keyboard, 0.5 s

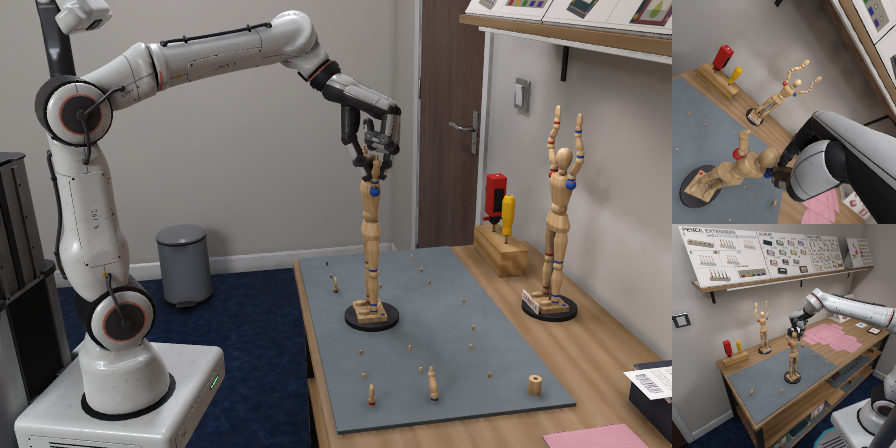R 66 342 1195, 6 97 -21, 100 -5 6, 0, tips 22 52 176, 23 81 178, 9 62 94, -14 60 83, -30 58 76. Camera 697, -1 35 94, 100 3 0

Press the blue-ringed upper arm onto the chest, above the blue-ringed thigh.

> f5 thumb 0 4 0 index 1 -4 -1 middle 0 0 -1
